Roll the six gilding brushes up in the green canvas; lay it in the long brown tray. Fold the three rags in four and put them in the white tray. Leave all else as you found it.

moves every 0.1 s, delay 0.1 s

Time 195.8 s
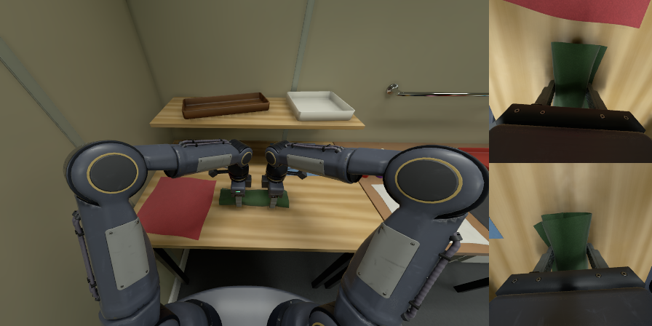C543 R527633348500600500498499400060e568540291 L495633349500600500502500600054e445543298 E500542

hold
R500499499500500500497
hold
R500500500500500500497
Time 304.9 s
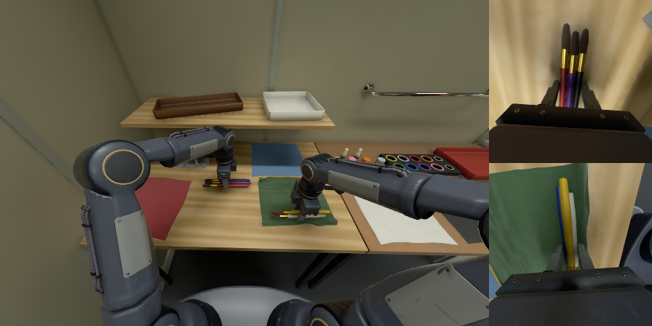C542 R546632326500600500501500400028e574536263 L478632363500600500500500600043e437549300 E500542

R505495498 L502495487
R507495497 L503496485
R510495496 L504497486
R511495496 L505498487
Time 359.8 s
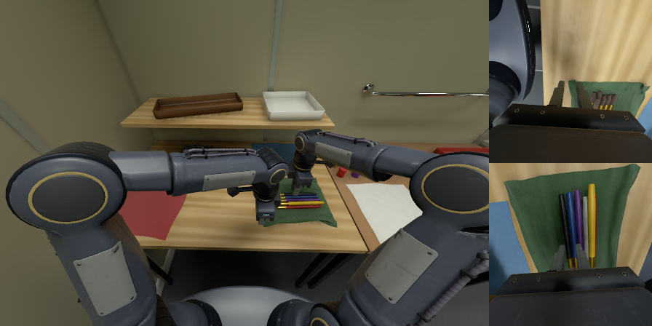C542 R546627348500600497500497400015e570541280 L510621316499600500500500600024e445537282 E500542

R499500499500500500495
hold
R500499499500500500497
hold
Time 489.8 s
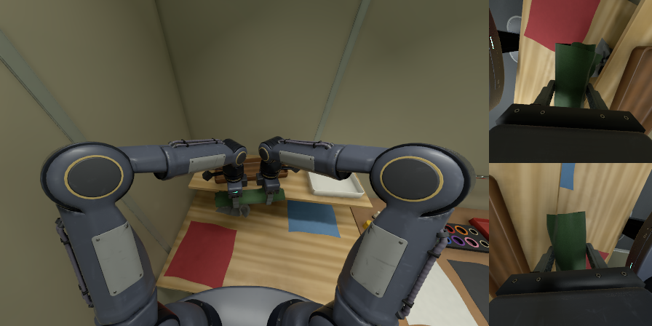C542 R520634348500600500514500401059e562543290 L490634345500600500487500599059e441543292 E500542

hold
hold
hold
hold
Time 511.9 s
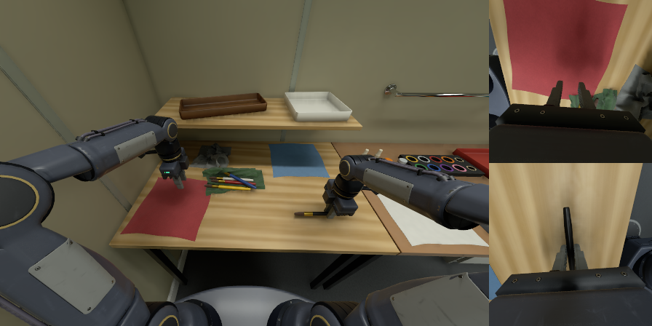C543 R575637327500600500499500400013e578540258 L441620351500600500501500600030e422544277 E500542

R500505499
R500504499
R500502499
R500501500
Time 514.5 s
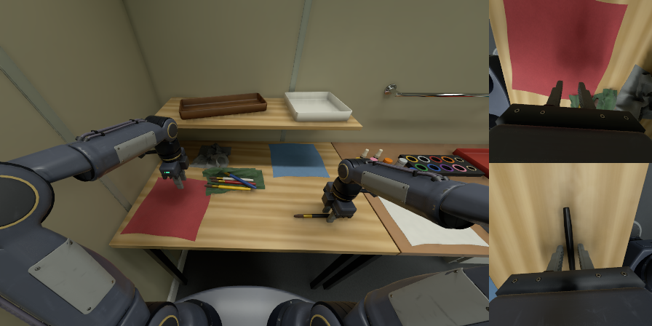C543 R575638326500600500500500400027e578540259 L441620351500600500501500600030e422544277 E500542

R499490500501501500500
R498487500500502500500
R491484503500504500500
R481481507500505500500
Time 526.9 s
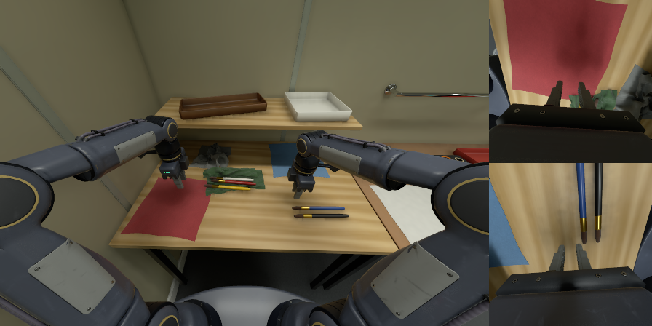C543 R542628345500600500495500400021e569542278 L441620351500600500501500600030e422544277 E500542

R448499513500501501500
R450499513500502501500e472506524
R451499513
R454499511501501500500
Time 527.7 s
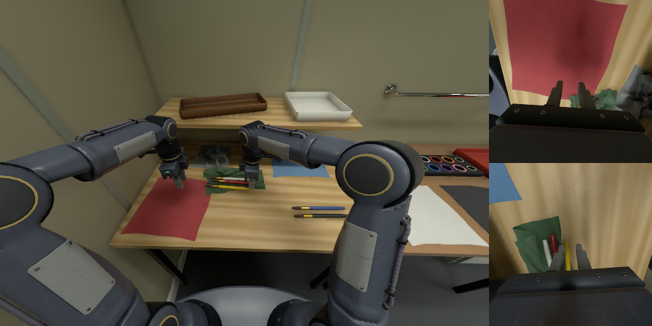C543 R502629357501600500492500400021e547550296 L438622352500600500500500600030e419546278 E500542

R480500504500501500500
R483501503
R484503503501501500500
R485504503
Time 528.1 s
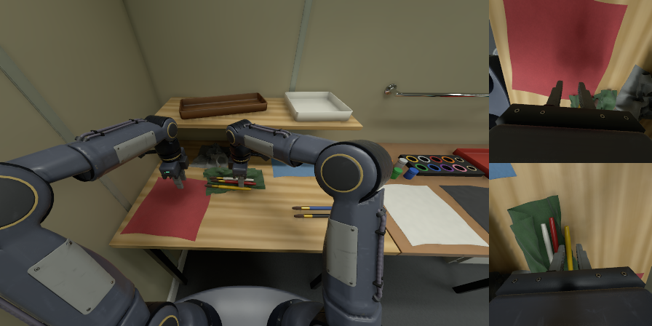C543 R492630359500600500490500400021e539553301 L438622352500600500500500600030e419546278 E500542

R487504503
R490504502
R492504501500501501500
R495504501
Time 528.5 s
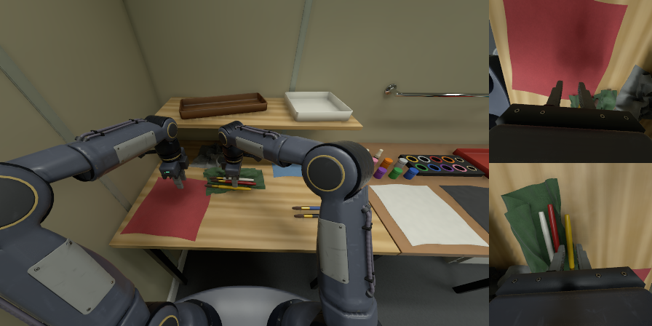C543 R487632361500600500489500401021e536555303 L438622352500600500500500600030e419546278 E500542

R497504500500500500500
R498505500
R499504500
R500504500
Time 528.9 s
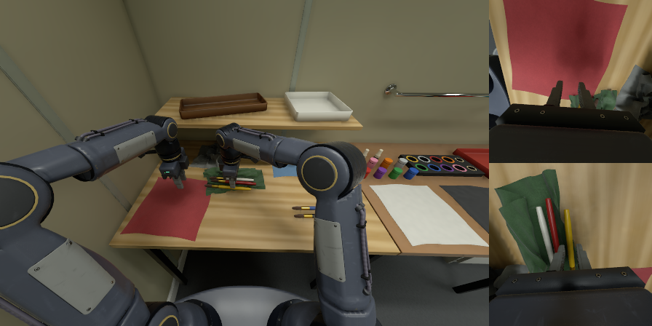C543 R485634361500600500489500401021e535556304 L438622352500600500500500600030e419546278 E500542

R501504499
R501503499
hold
hold
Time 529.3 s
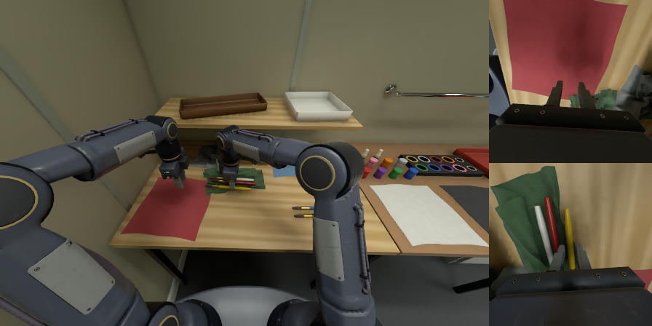C543 R485636361500600500489500401021e535556304 L438622352500600500500500600030e419546278 E500542

R500500499
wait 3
R501500499
R501502499
R501504499
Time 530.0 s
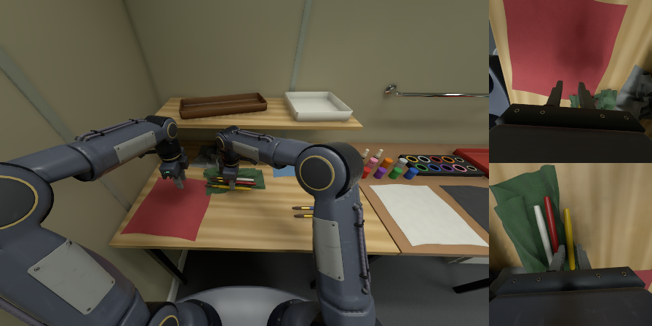C543 R485636361500600500489500401021e535556304 L438622352500600500500500600030e419546278 E500542

R501505499
R501505499
R500505499
R500505499
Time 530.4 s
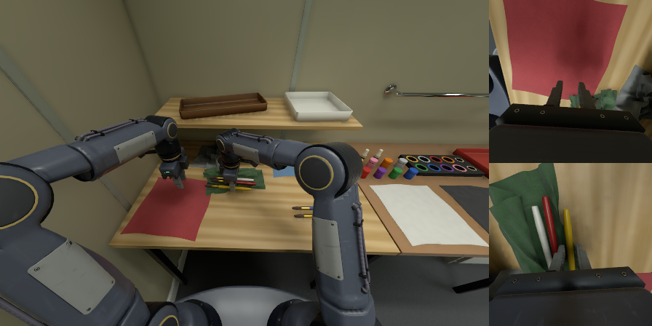C543 R485639361500600500489500401021e534557305 L438622352500600500500500600030e419546278 E500542

R500504499
R501502499
R501501499
hold
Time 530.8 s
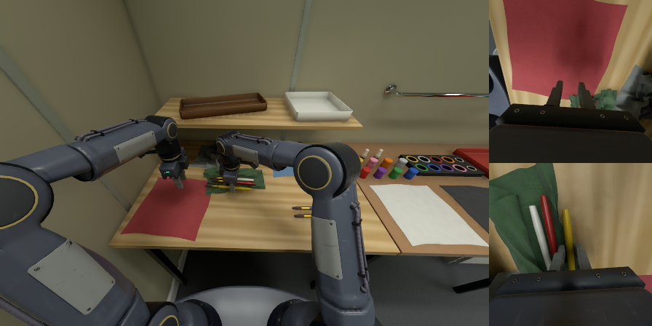C543 R485640361500600500489500401021e534557305 L438622352500600500500500600030e419546278 E500542

hold
R500499499500500500497
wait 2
R501499499
hold
R501499499500500500497
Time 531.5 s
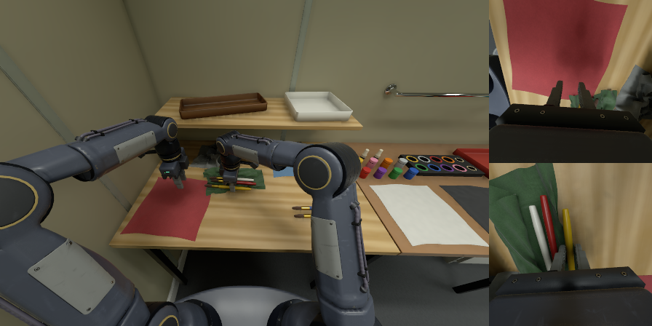C543 R485640361500600500489500401018e534557305 L438622352500600500500500600030e419546278 E500542

hold
R500499499500500500497
hold
hold
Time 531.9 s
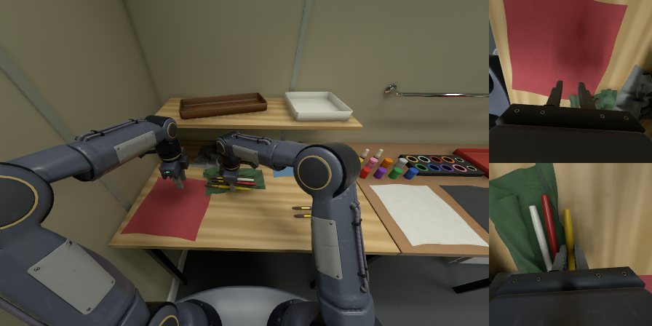C543 R485640361500600500489500401015e534557305 L438622352500600500500500600030e419546278 E500542

R501500500
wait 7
R501499499
hold
hold
R501498499500500500495
R501496499
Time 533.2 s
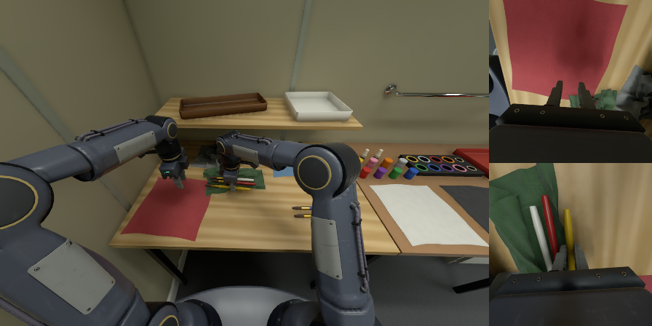C543 R485640361500600500489500401015e534557305 L438622352500600500500500600030e419546278 E500542

R501494499
R501492499
R503490498
R506489497
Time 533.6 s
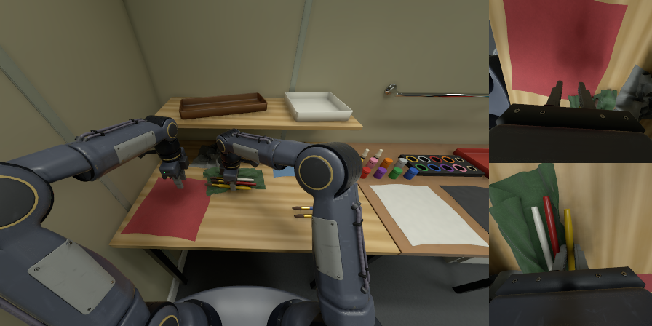C543 R485638361500600500489500401014e535556304 L438622352500600500500500600030e419546278 E500542

R513488496500499500500
R520487495
R526490494500499500500
R531493494500498500500
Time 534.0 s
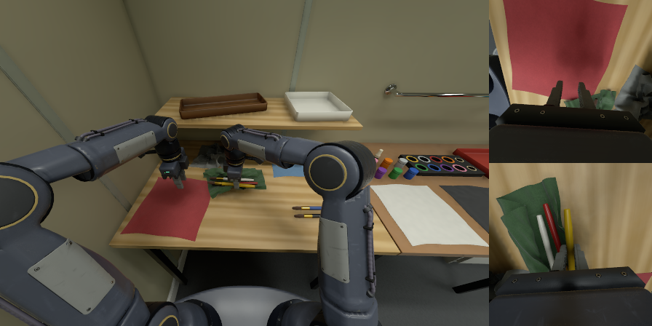C543 R491633359500600500490500401014e541553300 L438622352500600500500500600030e419546278 E500542

R538495493
R544495492500499500500
R549496491500498500500
R552497490
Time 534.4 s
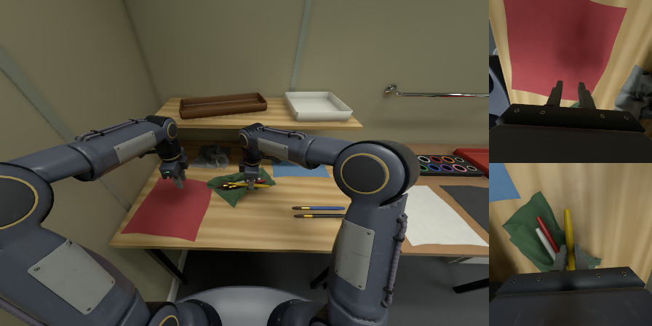C543 R508631356500600500492500400014e553548293 L438622352500600500500500600030e419546278 E500542

R554497490500498500500
R554498491
R550499492500499500500
R547499492500499500500
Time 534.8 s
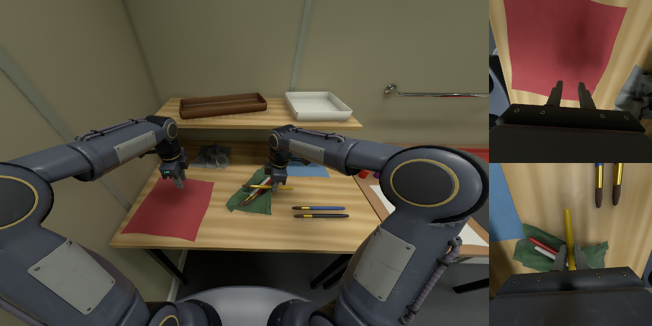C543 R531628351500600500495500400014e565544285 L441620351500600500501500600030e422543276 E500542

R546500492500498499500
R544502493
R543503494
R542503493500499500500
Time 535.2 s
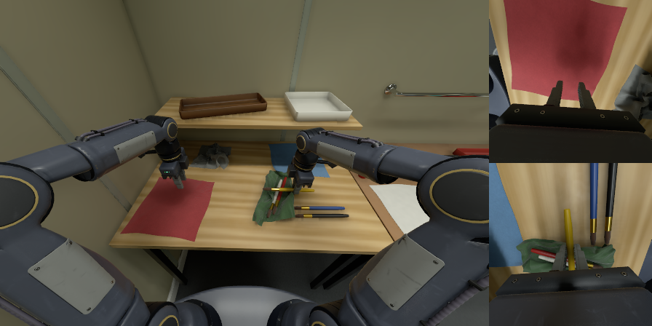C543 R553629348500600500497500400014e573543276 L441620351500600500501500600030e422543277 E500542

R538504494
R533504495500499500500
R526505496
R520505497500499500500
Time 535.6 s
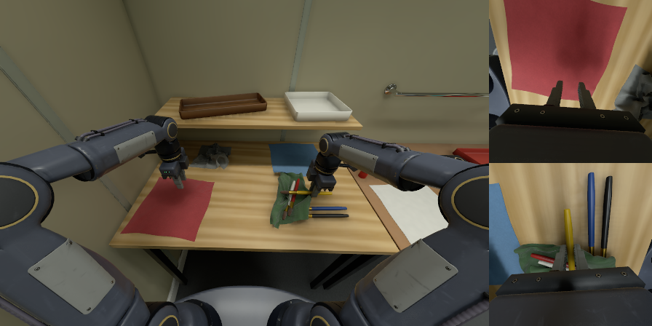C543 R569631346500600500498500400014e577543273 L441620351500600500501500600030e422544277 E500542

R515506497
R512507498
R508508498
R505508498
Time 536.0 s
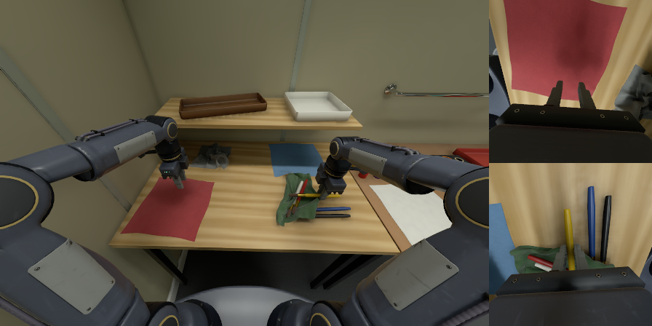C543 R575634345499600500499500400014e578543273 L441620351500600500501500600030e422543277 E500542

R503507499
R501506499
R500505499
R500504499
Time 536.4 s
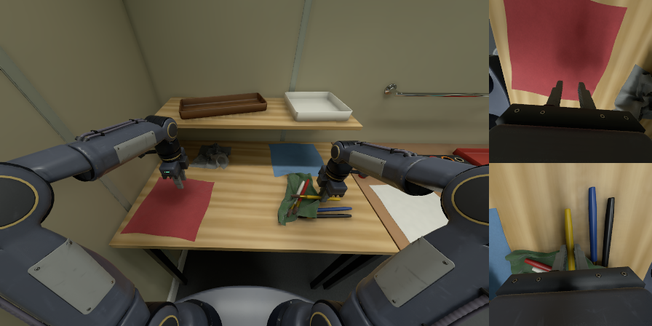C543 R576637345499600500499500400014e578544274 L441620351500600500501500600030e422543277 E500542

R500504499
R500505499500500499505
R500505499
hold
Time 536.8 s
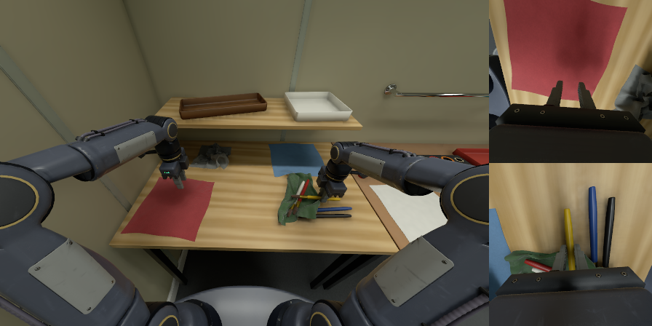C543 R576637345500600501499501400014e578544274 L441620351500600500501500600030e422544277 E500542

R500504499
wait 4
R500502499
R500501499
R500500499
R500499499
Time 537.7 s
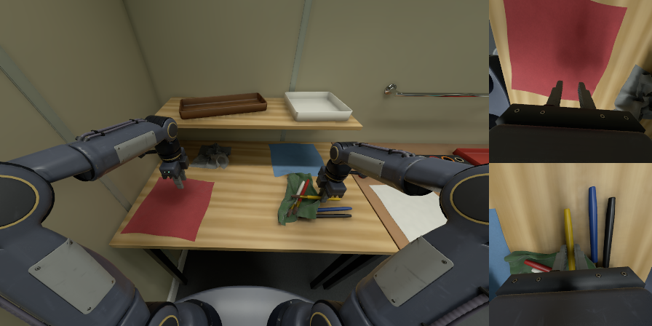C543 R576637345500600500499500400013e578544274 L441620351500600500501500600030e422544277 E500542

hold
hold
hold
hold
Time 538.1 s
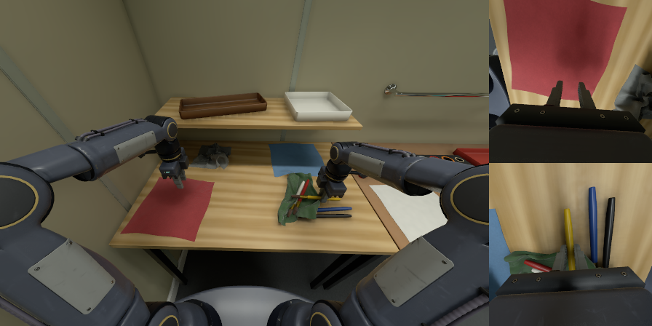C543 R576637344500600500499500400013e578544274 L441620351500600500501500600030e422544277 E500542

R499499500
hold
hold
hold
R500499499500500501510
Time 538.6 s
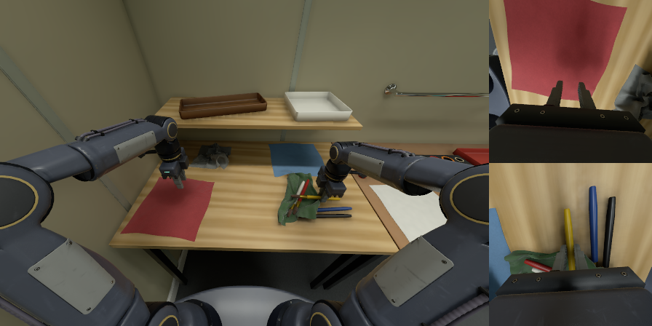C543 R576637345500600500499500400013e578544274 L441620351500600500501500600030e422543276 E500542

hold
R500499499500500500500
hold
hold
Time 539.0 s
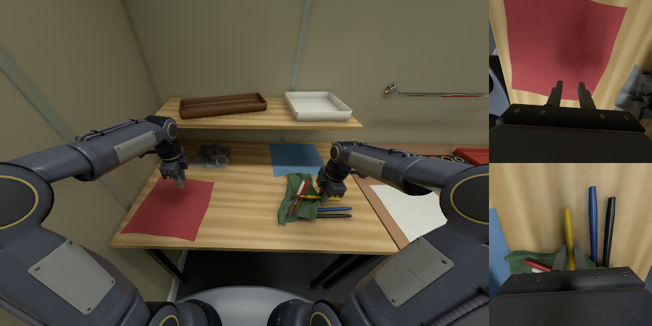C543 R576637345500600500499500400018e578544274 L441620351500600500501500600030e422543277 E500542

hold
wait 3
R501499499
R503499499
R506499500
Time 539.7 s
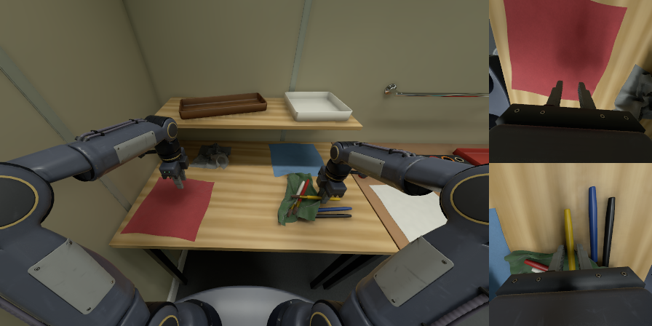C543 R576637345500600500499500400023e578544274 L441620351500600500501500600030e422543277 E500542

R507499500
R507500499
R507501499
R507501499
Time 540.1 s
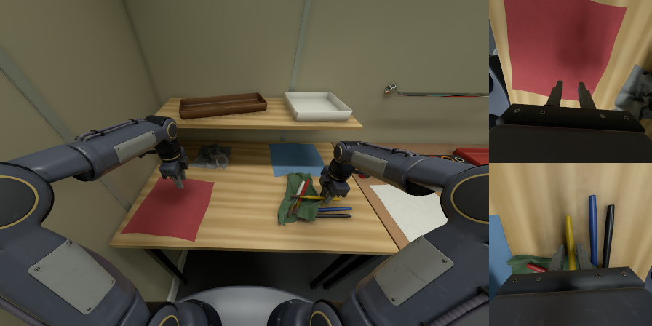C543 R579637345500600500499500400023e578544274 L441620351500600500501500600030e422543277 E500542

R506501499
R504501499
R503501499
hold
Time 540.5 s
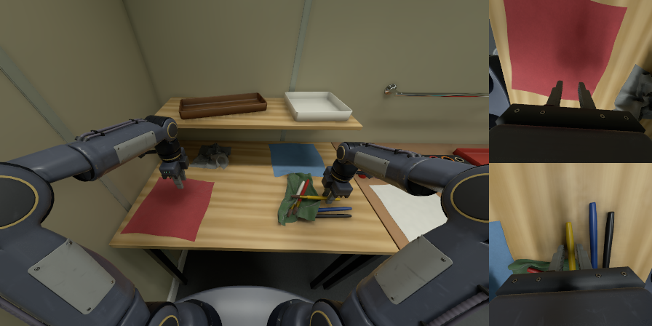C543 R581638345500600500499500400023e579544274 L441620351500600500501500600030e422543277 E500542

R501500499
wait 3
R500499499500500500497
hold
hold
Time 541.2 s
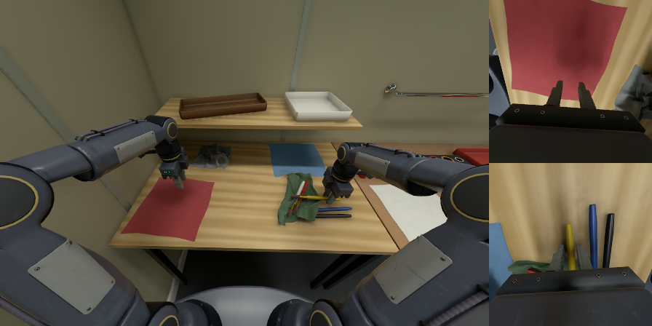C543 R582638345500600500499500400020e579544274 L441620351500600500501500600030e422543277 E500542

R500499500500500500497
hold
R499500499500500500497
hold
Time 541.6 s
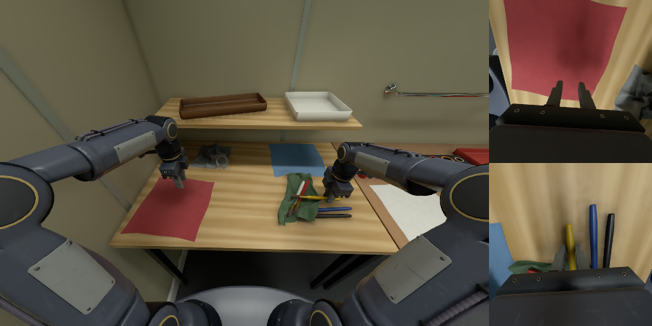C543 R582638345500600500499500400014e579544274 L441620351500600500501500600030e422543277 E500542

R500499499500500500497
hold
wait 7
R500498499500500500496
R500496499
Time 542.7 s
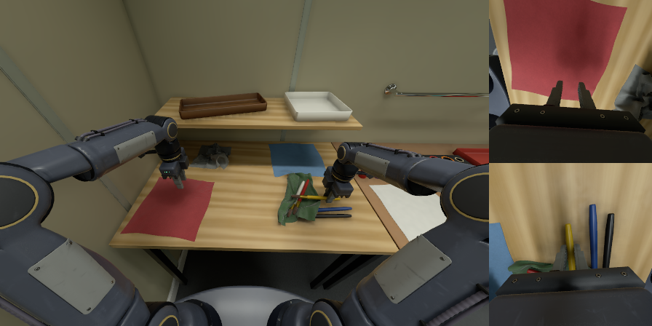C543 R582638345500600500499500400014e579544274 L441620351500600500501500600030e422543277 E500542

R501494499
R503493499500500500505
R507494500
R511494500
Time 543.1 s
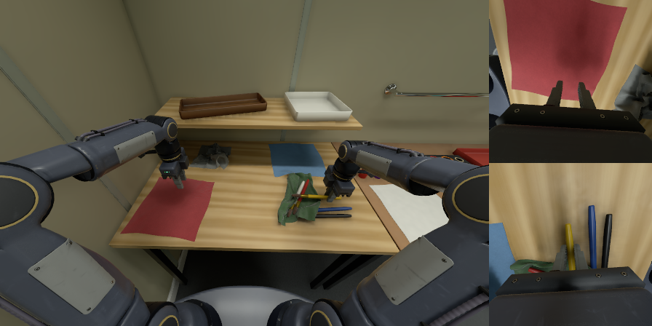C543 R583636345500600500499500400013e579544274 L441620351500600500501500600030e422543277 E500542

R518495500
R525495500
R528497500
R528498500501500499500
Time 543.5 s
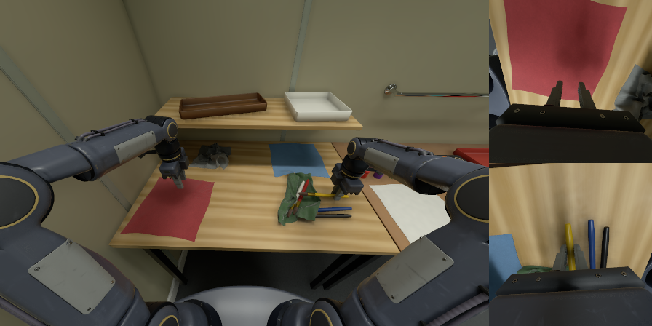C543 R591634345500600500499500400013e581545274 L441620351500600500501500600030e422543277 E500542

R527500500501500498500
R526501500500500498500
R524502501500499497500
R523503501500500497500
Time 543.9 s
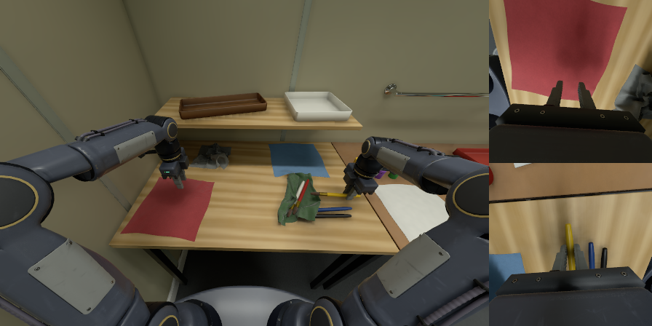C543 R601634345501600500499500400013e582546275 L441620351500600500501500600030e422543277 E500542

R517503500500500497500
R512504499500500498500
R508504499
R505503499500500499500
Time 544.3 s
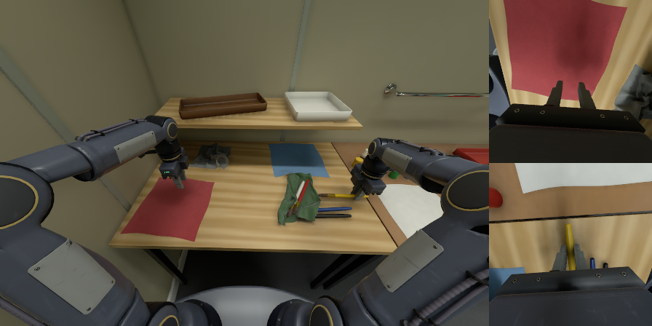C543 R610636345505600500499500400013e583547277 L441620351500600500501500600030e422543276 E500542

R502501499
hold
hold
R501500500
R503501500
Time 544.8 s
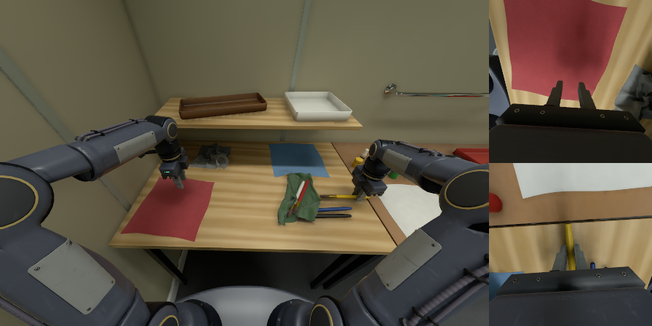C543 R611637345506600500499500400013e584547277 L441620351500600500501500600030e422543276 E500542

R505501499
R506502499501500499500
R504502499
R502502499
